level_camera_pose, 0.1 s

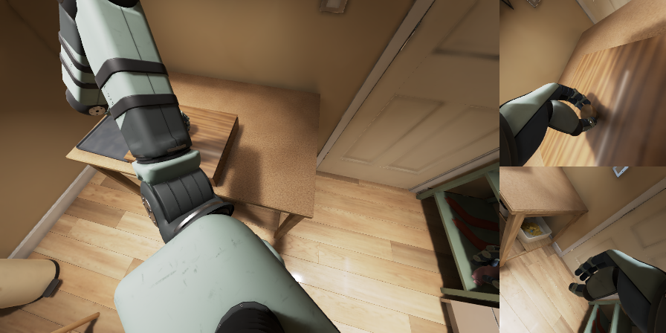R 469 391 -12, 0 100 1, 7 -1 100, 15, tips 13 26 104, 18 53 105, 3 54 105, -11 53 102. L -251 463 423, 2 100 3, -66 3 -75, 22, tips 13 -24 104, 21 -58 106, 5 -59 106, -8 -36 47. Base. Head 48 60. Camera 566, 0 86 50, 100 0 0
R617598247500600501507499600015t500500500i500500500m500500500r500500500 L437616356502600503434503425022t500500500i500500500m500500500r500500500 B500500500 E500500

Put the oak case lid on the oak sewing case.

Rt500499500i500500499m500501500 L437617356501600502434502425007t502482494i498513496m499511496r500499500
